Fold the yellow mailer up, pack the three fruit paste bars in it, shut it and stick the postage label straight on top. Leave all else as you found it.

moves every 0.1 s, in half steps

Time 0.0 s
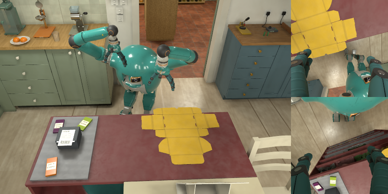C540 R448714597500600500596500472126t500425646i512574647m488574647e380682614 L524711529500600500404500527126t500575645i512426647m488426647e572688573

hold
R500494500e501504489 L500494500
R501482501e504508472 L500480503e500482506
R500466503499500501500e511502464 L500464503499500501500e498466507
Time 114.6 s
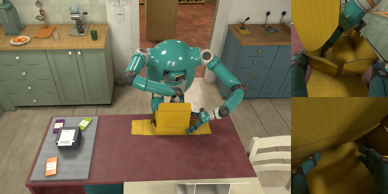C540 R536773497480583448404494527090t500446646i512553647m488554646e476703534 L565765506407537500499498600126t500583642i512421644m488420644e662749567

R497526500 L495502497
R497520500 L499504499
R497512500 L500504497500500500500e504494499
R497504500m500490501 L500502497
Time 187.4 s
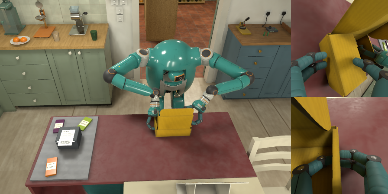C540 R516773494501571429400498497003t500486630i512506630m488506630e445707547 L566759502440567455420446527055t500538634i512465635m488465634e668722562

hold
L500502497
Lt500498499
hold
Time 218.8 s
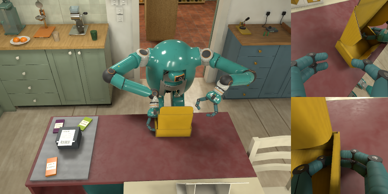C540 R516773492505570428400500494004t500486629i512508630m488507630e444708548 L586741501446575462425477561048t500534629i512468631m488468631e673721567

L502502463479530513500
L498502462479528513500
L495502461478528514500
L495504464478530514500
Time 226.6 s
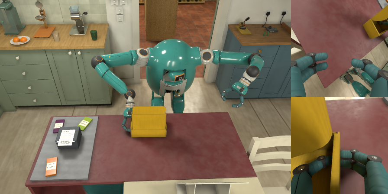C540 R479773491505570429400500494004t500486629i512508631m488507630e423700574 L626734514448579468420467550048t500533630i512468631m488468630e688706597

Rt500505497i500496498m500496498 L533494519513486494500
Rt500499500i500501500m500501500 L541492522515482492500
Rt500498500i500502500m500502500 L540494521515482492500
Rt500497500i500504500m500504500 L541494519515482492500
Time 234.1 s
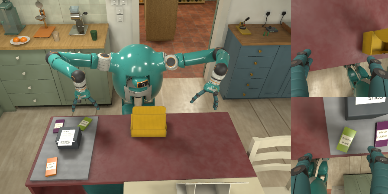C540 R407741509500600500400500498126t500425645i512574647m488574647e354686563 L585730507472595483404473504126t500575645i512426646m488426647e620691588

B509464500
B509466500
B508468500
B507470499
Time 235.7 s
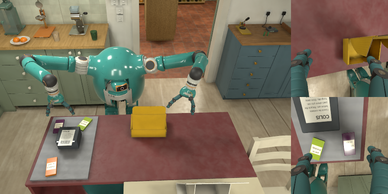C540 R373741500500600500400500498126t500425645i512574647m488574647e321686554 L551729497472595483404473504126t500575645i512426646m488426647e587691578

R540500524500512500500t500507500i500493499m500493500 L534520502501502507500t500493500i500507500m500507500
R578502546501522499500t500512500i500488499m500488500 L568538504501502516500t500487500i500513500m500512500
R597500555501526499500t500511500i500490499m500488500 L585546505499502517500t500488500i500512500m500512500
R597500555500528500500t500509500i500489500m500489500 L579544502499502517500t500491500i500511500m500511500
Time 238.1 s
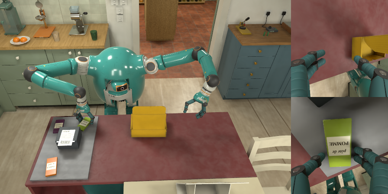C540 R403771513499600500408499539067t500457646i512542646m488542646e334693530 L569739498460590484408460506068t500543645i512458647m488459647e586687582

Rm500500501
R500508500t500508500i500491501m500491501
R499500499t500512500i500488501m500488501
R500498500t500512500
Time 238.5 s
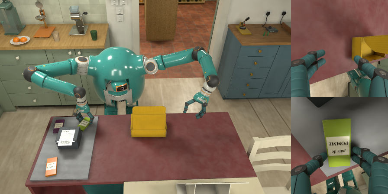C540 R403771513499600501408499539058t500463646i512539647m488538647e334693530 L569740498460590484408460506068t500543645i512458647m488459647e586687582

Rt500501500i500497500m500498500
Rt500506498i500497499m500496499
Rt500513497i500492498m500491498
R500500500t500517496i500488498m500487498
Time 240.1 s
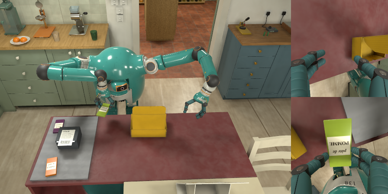C540 R439747520499600500404499527049t500467645i512534646m488534647e362678515 L569739498460590484408460506068t500543645i512458647m488459647e586687582

R607500506500488500500e610498464
R607500506499488499500e609498475
R606502508500488497500e606502484
R604500506500488497500e602502492
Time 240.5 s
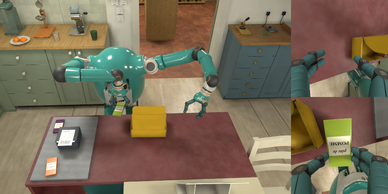C540 R462747522499600500402499518049t500467645i512534646m488534647e386678509 L569739498460590484408460506068t500543645i512458647m488459647e586687582

R604504506499488499500
R606504502499488499500
R605506498499488499500
R601510485499488499500
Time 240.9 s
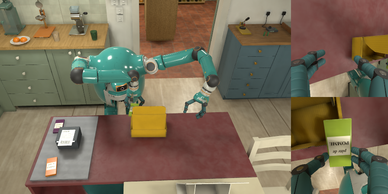C540 R485748522499600500400499509049t500467645i512534646m488534647e409681510 L569739498460590484408460506068t500543645i512458647m488459647e586687582

R595514466499486499500
R584518447499486499500
R573522432499488499500
R553518439499492499500
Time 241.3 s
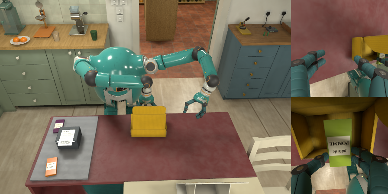C540 R501752512499600500400499501049t500467645i512534646m488534647e427688513 L569739498460590484408460506068t500543645i512458647m488459647e586687582

R523510469499496499500
R503502489
hold
hold
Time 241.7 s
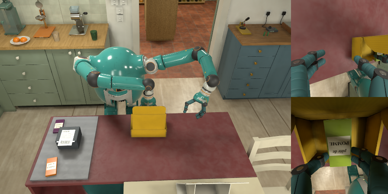C540 R504753508500600500400500499049t500467645i512534646m488534647e430690514 L569739498460590484408460506068t500543645i512458647m488459647e586686582

hold
hold
R500498500
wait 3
R499534493500498500500
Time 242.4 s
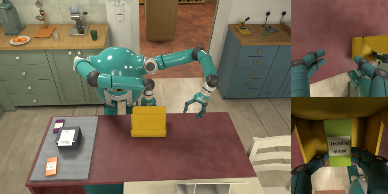C540 R504753508500600500400500499049t500467645i512534646m488534647e430690514 L569739498460590484408460506068t500543645i512458647m488459647e586687582

R499570487
R499586490
R500576494
R499558499
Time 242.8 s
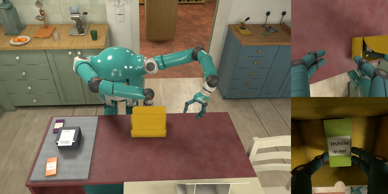C540 R504770506500600500400500498049t500467645i512534646m488534647e430699513 L569739498460590484408460506068t500543645i512458647m488459647e586687582

R500540500
R500520500
hold
R500504500
hold
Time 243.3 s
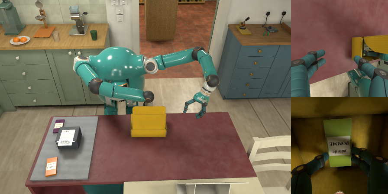C540 R504774506500600500400500498049t500467645i512534646m488534646e431701513 L569739498460590484408460506068t500543645i512458647m488459647e586687582

Rt500513497i500491498m500489498
Rt500504500i500497500m500496500
Rt500499500i500501500m500501500
Rt500498500i500502500m500502500
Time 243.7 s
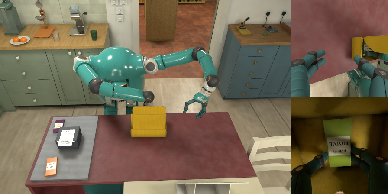C540 R504774506500600500400500498052t500465646i512534646m488534646e431701513 L569739498460590484408460506068t500543645i512458647m488459647e586687582

Rt500498499i500504500m500504500
Rt500497499i500505500m500505500
Rt500492500i500510501m500510501
Ri500511501m500511501
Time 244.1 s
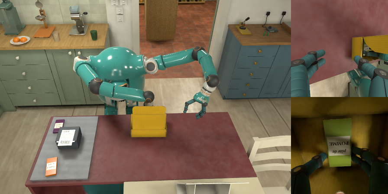C540 R504774506500600500400500498061t500459645i512538646m488538646e431701513 L569739498460590484408460506068t500543645i512458647m488459647e586687582

Rt500496501i500511501m500511501
Rt500499500i500509500m500509500
R497498500m500507500
R497462500
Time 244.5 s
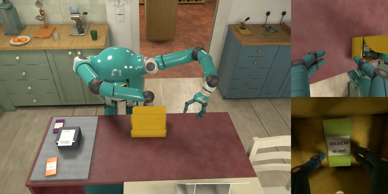C540 R504773506499600500400499498073t500457645i512547647m488547647e431701513 L569740498460590484408460506068t500543645i512458647m488459647e586687582

R499418501i500501500m500501500
R492398512i500495500m500495500
R481406527
R462430547500498500500i500495500m500495500e459444496
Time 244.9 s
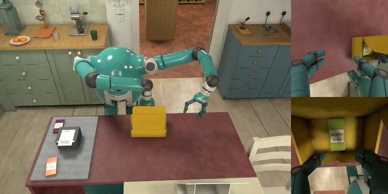C540 R501753510500600499400500498069t500457645i512544646m488544647e427690513 L569739498460590484408460506068t500543645i512458647m488459647e586686582

R444458566e444450491
R425478564501498501500
R413488550
R404490527
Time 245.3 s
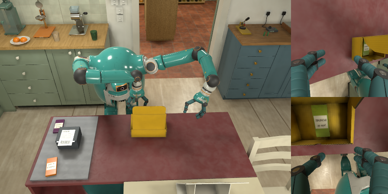C540 R485748522500600499400500497068t500457645i512542647m488542647e413682510 L569739498460590484409460506068t500543645i512458647m488459647e586687582

R397492511503498500500
R392494499
R393496494
R394496492501498501500e396492507
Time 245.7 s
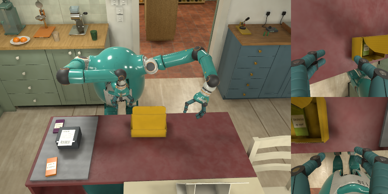C540 R462747522501600500400501496068t500457645i512542647m488542647e391680508 L569739498460590484409460506068t500543645i512458647m488459647e586686582

R397496493
R396494491
R394496490
R394494490500498503500
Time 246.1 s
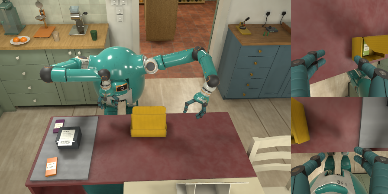C540 R439745520501600500400501495068t500457645i512542647m488542647e367680512 L569739498460590484409460506068t500543645i512458647m488459647e586687582

R396496491
R396496491e396506555
R396496491500498500500e400506568
R394494492e406508575
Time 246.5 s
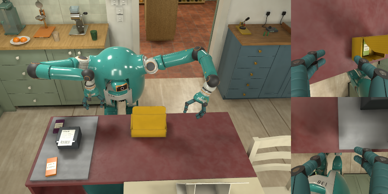C540 R417744518501600500400501493068t500457645i512542647m488542647e345682524 L569739498460590484409460506068t500543645i512458647m488459647e586687582

R394494492e410512583
R396494491e420512587
R394496490500498503500e429508592
R396494491
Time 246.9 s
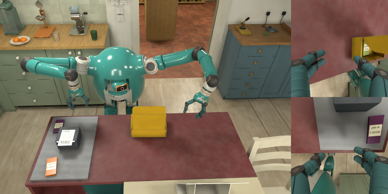C540 R397743516500600500400500493068t500457645i512542647m488542647e327684543 L569739498460590484409460506068t500543645i512458647m488459647e586686582

R396494491499498501500
R394494490
R394494490
R396498491501498501500
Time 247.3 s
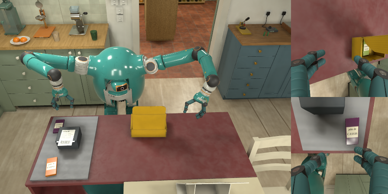C540 R372742514501600500400501492068t500457645i512542647m488542647e317686563 L569739498460590484408460506068t500543645i512458647m488459647e586686582

R400506493
R428540494499498501500
R462570496
R487556498
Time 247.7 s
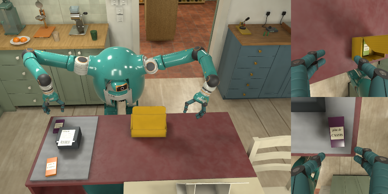C540 R359750513501600500400501490068t500457645i512542647m488542647e315687574 L569739498460590484408460506068t500543645i512458647m488459647e586687582

hold
R500502500
R500500500
R501506499
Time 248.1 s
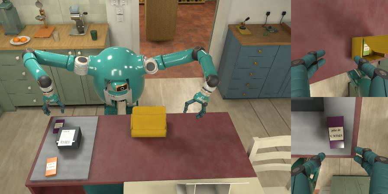C540 R359753513500600500400500490068t500457645i512542647m488542647e315687574 L569739498460590484408460506068t500543645i512458647m488459647e586687582

R508530488
R514558480501498501500
R515572478
R511570482
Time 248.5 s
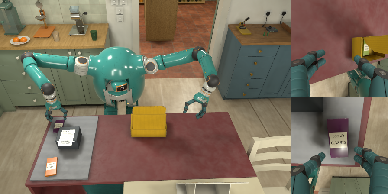C540 R361763510500600501401500489068t500457645i512542647m488542647e316689567 L569739498460590484408460506068t500543645i512458647m488459647e586687582

R505554490
R502538496
R500520500
hold
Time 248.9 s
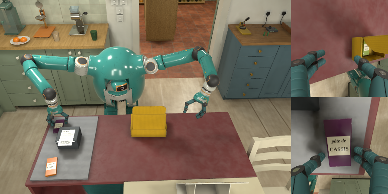C540 R362771509499600500401499489068t500457645i512542646m488542646e316691564 L569739498460590484408460506068t500543645i512458647m488459647e586686582

hold
hold
R501500501t500504500i500496500m500496500
R501496501t500512500i500488500m500488500
Ri500488500
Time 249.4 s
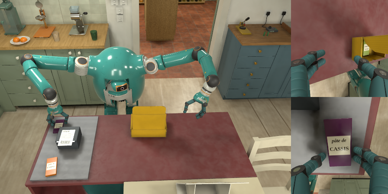C540 R362771509499600500401499489060t500461645i512538646m488539646e316691564 L569740498460590484408460506068t500543645i512458647m488459647e586687582

Rt500503500i500498500m500497500
Rt500504499i500498500m500498500
Rt500511498i500493499m500493499
Rt500517496i500487498m500488498
R500492500
